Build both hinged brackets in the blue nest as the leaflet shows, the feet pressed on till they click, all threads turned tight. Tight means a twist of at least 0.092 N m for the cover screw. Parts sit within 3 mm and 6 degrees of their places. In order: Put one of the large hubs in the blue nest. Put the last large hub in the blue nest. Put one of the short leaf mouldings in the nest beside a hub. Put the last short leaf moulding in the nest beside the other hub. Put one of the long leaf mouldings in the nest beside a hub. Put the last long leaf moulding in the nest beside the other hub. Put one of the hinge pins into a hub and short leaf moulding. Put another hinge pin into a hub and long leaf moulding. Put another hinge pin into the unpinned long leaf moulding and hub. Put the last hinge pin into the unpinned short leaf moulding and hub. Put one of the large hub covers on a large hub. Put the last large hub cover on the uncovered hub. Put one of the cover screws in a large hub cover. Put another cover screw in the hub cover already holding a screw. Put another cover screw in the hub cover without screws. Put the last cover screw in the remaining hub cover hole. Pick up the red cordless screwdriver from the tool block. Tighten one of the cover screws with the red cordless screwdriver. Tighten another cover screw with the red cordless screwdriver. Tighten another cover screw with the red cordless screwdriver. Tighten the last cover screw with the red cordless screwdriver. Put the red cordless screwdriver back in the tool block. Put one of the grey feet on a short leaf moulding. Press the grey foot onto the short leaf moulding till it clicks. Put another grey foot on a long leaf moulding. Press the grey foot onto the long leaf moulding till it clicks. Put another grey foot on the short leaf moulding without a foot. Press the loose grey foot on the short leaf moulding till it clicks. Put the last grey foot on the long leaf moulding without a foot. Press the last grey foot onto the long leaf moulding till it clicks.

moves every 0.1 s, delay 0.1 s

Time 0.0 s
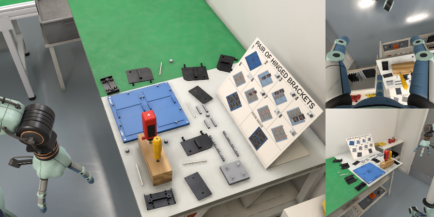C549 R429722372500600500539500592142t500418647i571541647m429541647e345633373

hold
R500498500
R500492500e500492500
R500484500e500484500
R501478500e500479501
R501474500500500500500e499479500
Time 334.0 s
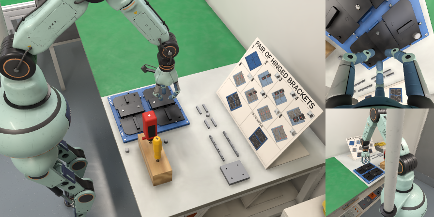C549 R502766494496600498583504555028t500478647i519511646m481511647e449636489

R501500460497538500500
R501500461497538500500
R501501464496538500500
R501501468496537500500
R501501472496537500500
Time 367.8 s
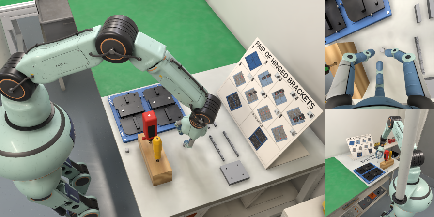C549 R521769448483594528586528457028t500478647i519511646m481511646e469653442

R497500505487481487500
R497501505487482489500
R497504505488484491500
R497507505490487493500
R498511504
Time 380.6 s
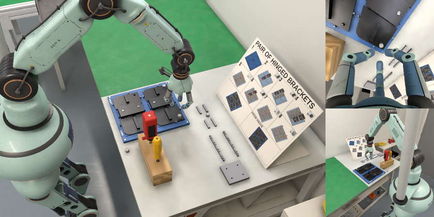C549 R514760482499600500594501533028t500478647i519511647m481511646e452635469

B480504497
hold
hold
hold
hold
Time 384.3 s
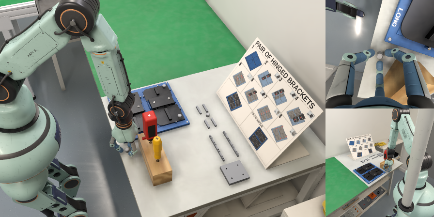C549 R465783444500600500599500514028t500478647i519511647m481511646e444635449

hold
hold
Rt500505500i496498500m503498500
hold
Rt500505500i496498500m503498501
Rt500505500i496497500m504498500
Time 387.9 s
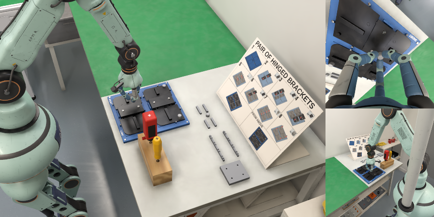C549 R468767500500600499448500586011t500488646i512507647m488507646e431628480

R502501524501466500500
R502503528501479500500
R501506531500493500500
R501510521500499500500
R501512508
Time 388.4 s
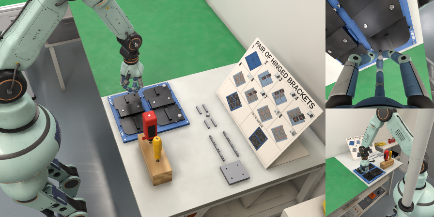C549 R469769514500600499424500565011t500488646i512507647m488507646e431632487

R500508501
hold
hold
hold
hold
hold
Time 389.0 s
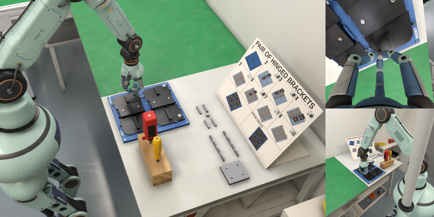C549 R469772515500600500424500565011t500488646i512507647m488507646e432634489

hold
R501505501498500501500
R501510502496500501500
R501511502
R500509501498500500500
R500507501
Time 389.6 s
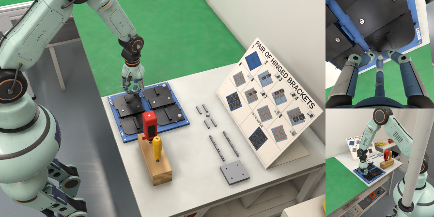C549 R469776515499600496424502565011t500488646i512507647m488507646e435638491

R500506500
R500504500
hold
hold
Rt500508496i490492494m509495496
Rt500503499i496497498m503498499
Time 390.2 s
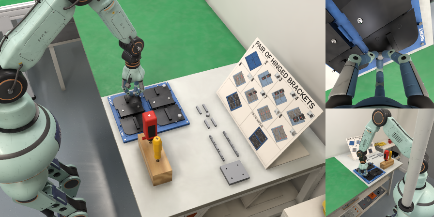C549 R469778515499600495424502565011t500488646i512507647m488507646e435639492

Rt500499500i501501500m499501500
Rt500497500i503502500m497502500
Rt500495500i504502500m496502500
Rt500494500i504502500m495503500
Rm497501500
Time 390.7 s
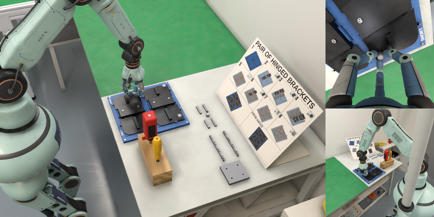C549 R469778515499600495424502565017t500484647i515509647m486509646e435639492

Ri501501500
hold
R500499500m500500501
R500498500501500500500
R499495500503500500500
R499492500504500499500
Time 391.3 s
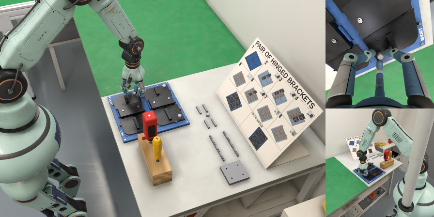C549 R469777515499600496424502565024t500480647i517510647m483510647e435639492

R499492500503500499500
R499493500
R500496500
hold
hold
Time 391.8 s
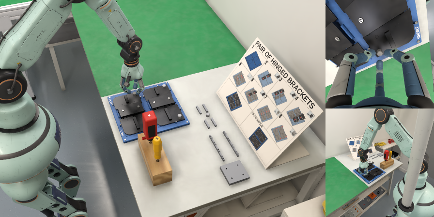C549 R469774515500600500424500565024t500480647i517510647m483510647e433635490

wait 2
Rt500505500i495497500m505497500
hold
Rt500505500i495497500m505497500
Rt500505500i495497500m506497500
Rt500505500i495497500m505497500
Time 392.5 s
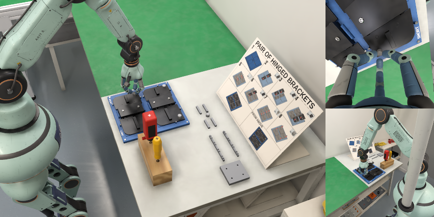C549 R469774515500600500424500565013t500485647i513507647m488507647e433635490

Rt500505500i495497500m506497500
Rt500505499i495497499m506497499
Rt500505500i495497499m505497499
Rt500505500i496497499
R500501500t500502499i497498498m504498498
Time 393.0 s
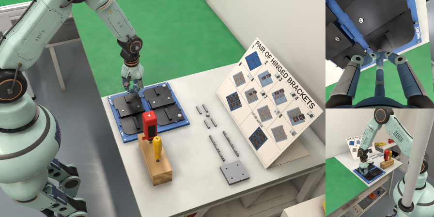C549 R469774515500600500424500565000t500492647i507504647m493504648e433635490

R500503500t500504497i493496496m508495496
R500504500t500505497
R500505500t500505498i493496497
R500506500
R500508500
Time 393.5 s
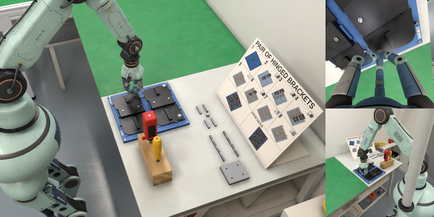C549 R469775515500600500424500565000t500492647i507503647m494503648e434636490

R501509500
R501510500
hold
R501511499m507497497
Rt500507497i490496496m510495495
hold
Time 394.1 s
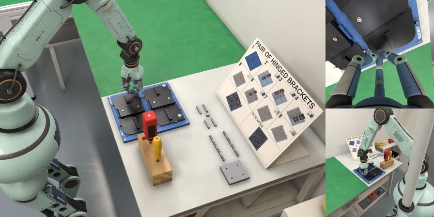C549 R469775515500600500424500565000t500492647i507503647m494503647e434636490

Ri490495495
hold
hold
R501505500
R501499500
R501490500
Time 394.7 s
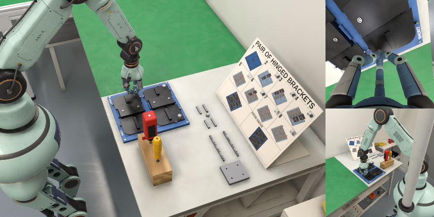C549 R469775515500600500424500565000t500492647i507504647m494504648e434636490

R500482500
R499483499t500507496i490494494m511494493
R500489500t500508496i489494494m512493493
R500495500t500509495i488493493m513493492
R500498500t500510495i487493492m514492491
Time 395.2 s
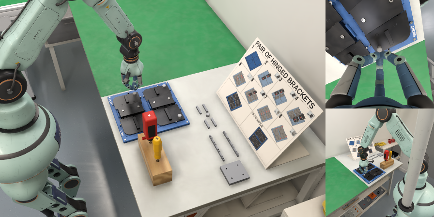C549 R469769515500600500424500565000t500493647i506503647m494503648e431632488

Rt500511494i486492491m515491490
Rt500508495i488494493m512493492
Rt500504498i494496496m507496496
Rt500493502i504502501m497502501
Rt500468508i527515507m477514507
Rt500448506i542524506m454527505
Rt500437498i555532499m442534498
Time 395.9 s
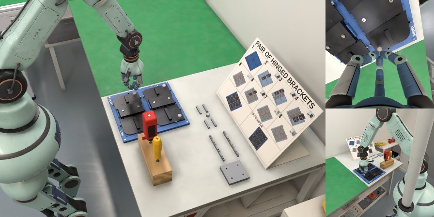C549 R469768515500600500424500565029t500474653i519510652m483510652e430632488

Rt500460495i542525494m455526493
Rt500477494i527516493
Rt500489495i512508495m489506495
Rt500493497
R500499500t500503499i497498499m503498499
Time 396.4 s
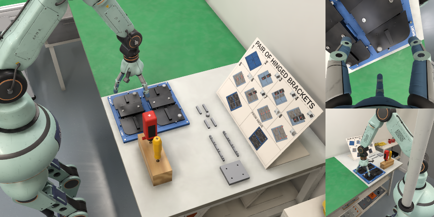C549 R469768515500600500424500565142t500420648i569540648m431540647e430632488

R500495500t500517500i490494500m510494500
R500490500t500514500m510494500
R500486500t500510499i491495499m510494500
R500483500t500504499i491495499m509494499
R500485500t500504500i491495500m510494500
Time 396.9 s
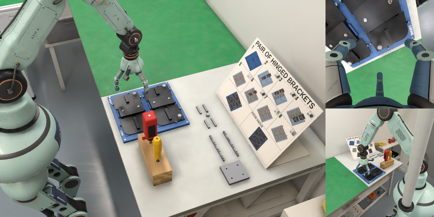C549 R469763515500600500424500565117t500434647i558533647m443533647e428628486

R500490500t500505500i490494500m510494500
R500495500t500506500i490494500m511494500
Rt500508500i490494500m511494500
Rt500508500i490494499m511494498
Rt500508500i490494495m511494493
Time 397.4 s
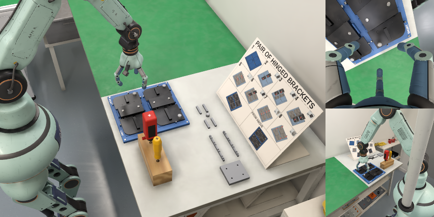C549 R469759515500600500424500565088t500443647i544525647m458524646e426627485

Rt500508500i489494491m510494489
Rt500508500i488493487m510494488 B505500500
Rt500512494i490494490m510495492 B517500500
Rt500512491i491495494m510495496 B530501501
Rt500512488i492495498m505497499 B536501501
